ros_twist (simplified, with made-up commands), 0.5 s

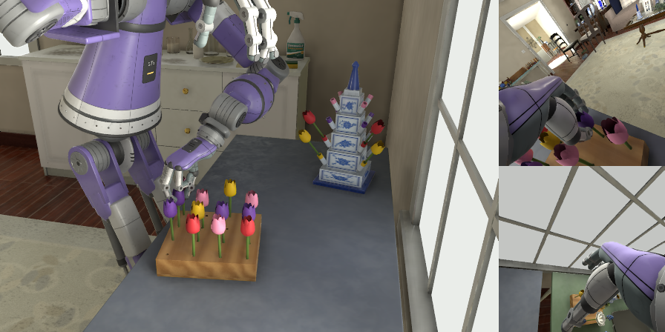R 538 -430 526, 0 0 -100, 97 -26 0, 96, tips 15 -12 123, 21 106 124, 4 106 125, -13 107 122. L 243 -172 127, -7 -16 -98, 33 93 -17, 23, tips 15 -26 124, 24 -65 125, 6 -64 125, -10 -40 65. Base. Camera 836 -944 622, -43 81 -40, 88 47 1

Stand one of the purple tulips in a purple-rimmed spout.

right_twist: {linear: {x: 0.000, y: 0.000, z: 0.000}, angular: {x: 0.00, y: 0.00, z: 0.00}}
right_gripper: {position: 0.096}
right_thumb: {thumb_x: 0.000, thumb_y: 0.000, thumb_z: 0.000}
right_index: {index_x: 0.000, index_y: 0.000, index_z: 0.000}
right_middle: {middle_x: 0.000, middle_y: 0.000, middle_z: 0.000}
right_ring: {ring_x: 0.000, ring_y: 0.000, ring_z: 0.000}
left_twist: {linear: {x: 0.000, y: 0.000, z: 0.064}, angular: {x: 0.00, y: 0.00, z: 0.00}}
left_gripper: {position: 0.021}
left_thumb: {thumb_x: 0.000, thumb_y: -0.002, thumb_z: 0.001}
left_index: {index_x: 0.000, index_y: 0.000, index_z: 0.000}
left_middle: {middle_x: 0.000, middle_y: 0.000, middle_z: 0.000}
left_ring: {ring_x: 0.000, ring_y: 0.000, ring_z: -0.002}
cmd_vel: {linear: {x: 0.000, y: 0.000}, angular: {z: 0.000}}
